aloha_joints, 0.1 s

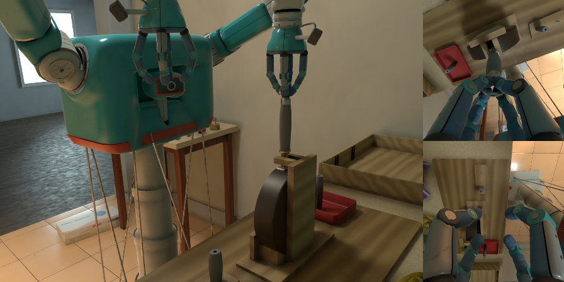R joints 142 70 -121 113 -47 77 99, 370 -240 450, -1 0 -100, -67 75 0, 45, tips 0 -29 123, 29 0 123, 0 29 123, -29 0 123. L joints 112 26 -84 70 -66 90 -5, 475 8 402, 0 0 -100, 33 -94 0, 6, tips 0 8 124, 9 0 125, 0 -12 124, -8 0 124. Torso joints 540. Base. Camera 836 -669 500, -63 73 -26, 77 64 -4
[1.951, 0.458, -1.460, 1.217, -1.145, 1.577, -0.094, 0.05, 0.000, 0.008, 0.124, 0.009, 0.000, 0.125, 0.000, -0.012, 0.124, -0.008, 0.000, 0.124, 2.487, 1.215, -2.120, 1.975, -0.824, 1.347, 1.731, 0.35, 0.000, -0.029, 0.123, 0.029, 0.000, 0.123, 0.000, 0.029, 0.123, -0.029, 0.000, 0.123, 0.540, 0.000, 0.000, 0.000]

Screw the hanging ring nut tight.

[1.950, 0.458, -1.460, 1.217, -1.145, 1.577, -0.094, 0.00, 0.000, 0.003, 0.124, 0.004, 0.000, 0.124, 0.000, -0.005, 0.123, -0.003, 0.000, 0.124, 2.487, 1.215, -2.120, 1.975, -0.824, 1.347, 1.731, 0.35, 0.000, -0.029, 0.123, 0.029, 0.000, 0.123, 0.000, 0.029, 0.123, -0.028, 0.000, 0.123, 0.540, 0.000, 0.000, 0.000]
